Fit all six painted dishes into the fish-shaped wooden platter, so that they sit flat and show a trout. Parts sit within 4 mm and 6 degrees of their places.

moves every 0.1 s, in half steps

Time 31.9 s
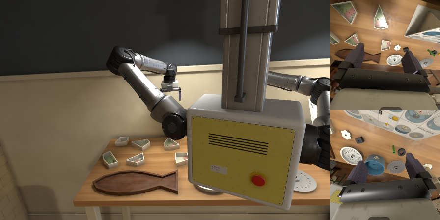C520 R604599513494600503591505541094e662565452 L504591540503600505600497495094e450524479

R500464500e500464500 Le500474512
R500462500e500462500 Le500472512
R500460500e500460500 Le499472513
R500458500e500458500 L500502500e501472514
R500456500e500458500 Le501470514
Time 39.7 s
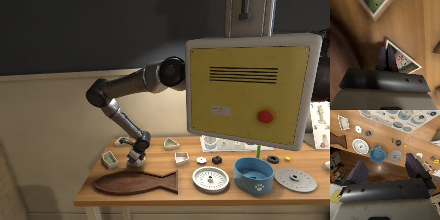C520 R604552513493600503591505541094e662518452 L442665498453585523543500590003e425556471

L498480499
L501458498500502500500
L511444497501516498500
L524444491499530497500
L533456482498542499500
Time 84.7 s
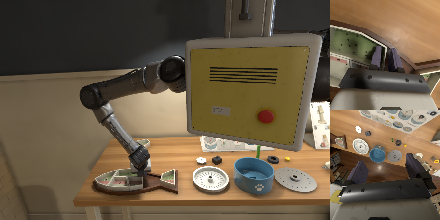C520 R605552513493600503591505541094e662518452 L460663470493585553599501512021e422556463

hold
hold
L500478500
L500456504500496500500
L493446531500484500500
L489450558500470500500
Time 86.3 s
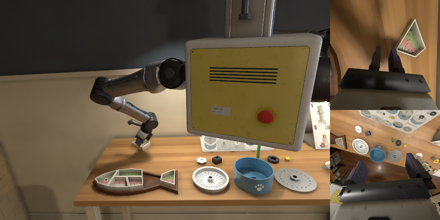C520 R604552513494600503591505541094e662518452 L451650526451585519536500593021e427555475

L488502595500444500500
L489502593500446500500
L488506595502446501500
L489508593502448501500
L492512577502458501500
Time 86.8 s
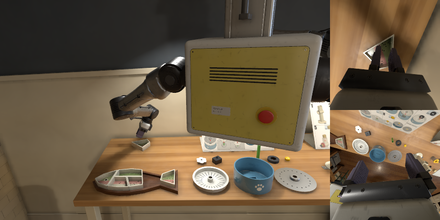C520 R605552513494600503591505541094e662518452 L448651551449586493487501599021e443579483

L494516554502470501500
L494518529502484501500
L497516512501494503500
L496510502
L497504501
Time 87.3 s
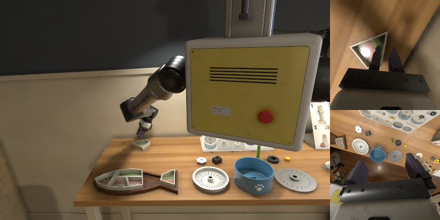C520 R605552513494600503591505541094e662518452 L448655557450586487476501597021e454585489

hold
hold
hold
L500514500
L497530501
L500540500
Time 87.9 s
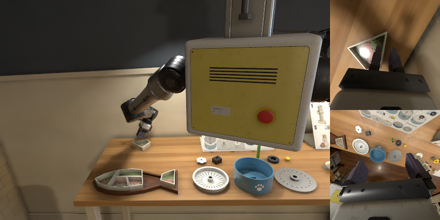C520 R604552513493600503591505541094e662518452 L447658557450586487476500597021e456586490

L500540500500500500492
L500530500
L500520500502500501500
L500510500
L500504500
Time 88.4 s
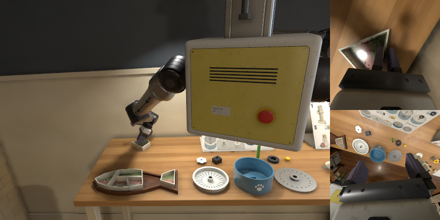C520 R605552513494600503591505541094e662518452 L447665557450585488476500597013e460589490

hold
L500500500500500500486
hold
hold
hold
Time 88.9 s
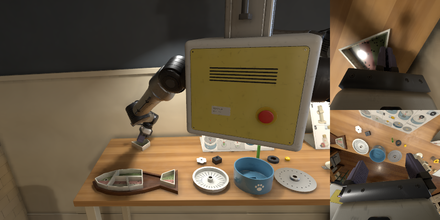C520 R605552513493600503591505541094e662518452 L447665557450585488476500597003e460589490

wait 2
L500478500
L499454497
L501432482500504500500
L510424459498510499500
L519438423498516499500
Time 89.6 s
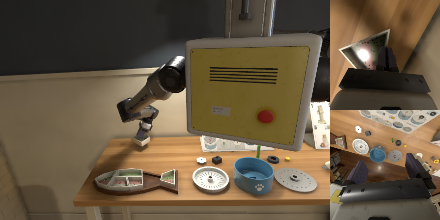C520 R605552513493600503591505541094e662518452 L448652553449586490479499598003e448582485

L528458396498520499500
L533478380498524499500
L534490379498524499500
L536498380497524501500
L536500380497526501500
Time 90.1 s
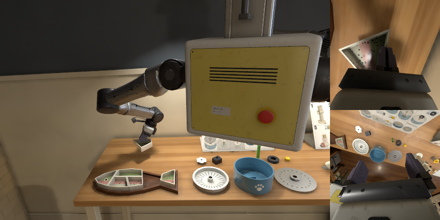C520 R604552513493600503591505541094e662518452 L457646523448585501501499600003e430566474

L535500377498526499500e474458480
L533500376498524499500
L535502377498524499500
L537504378500526500500
L536508380500526500500
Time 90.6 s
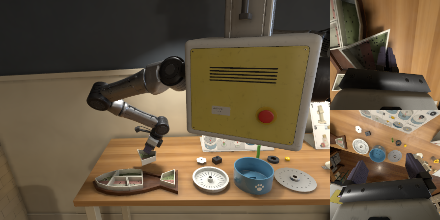C520 R605552513493600503591505541094e662518452 L467647490450585514525499597003e425560468

L534514383498524499500
L526522408498518499500
L519526439499512502500
L509526468499506502500
L504520489
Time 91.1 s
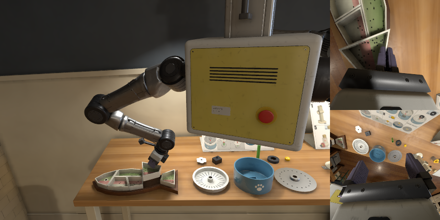C520 R605552513494600503591505541094e662518452 L473652469452585520539500592003e425570458

L500510500
L500504500
hold
hold
hold
hold
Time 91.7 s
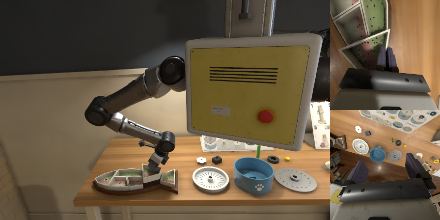C520 R605552513494600503591505541094e662518452 L473654468452586520539500592003e425572457

L499502502
L497504501500502500500
L498506499
L500510500
L500512500
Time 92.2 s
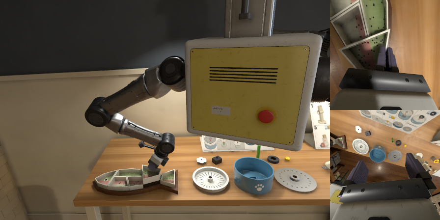C520 R605552513494600503591505541094e662518452 L473656469453586521540500592003e426572456

L500510500
L500510500
L500510500
L500510500
L500510500
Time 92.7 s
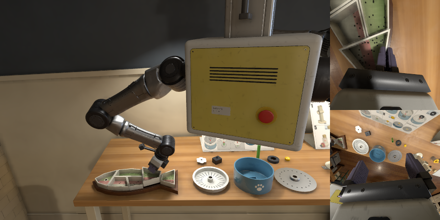C520 R605552513494600503591505541094e662518452 L473659468453586521540500592003e426574455

L502510501
L500510500
L500510500
L500510500
L500510500
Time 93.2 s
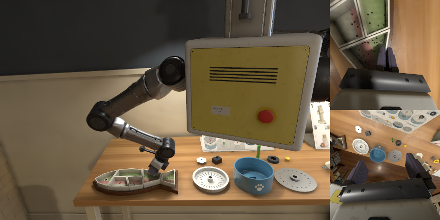C520 R605552513494600503591505541094e662518452 L473662469453586521540500592003e427577454

L500508500
L500504500
L500502500
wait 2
L500502500500500500518
hold
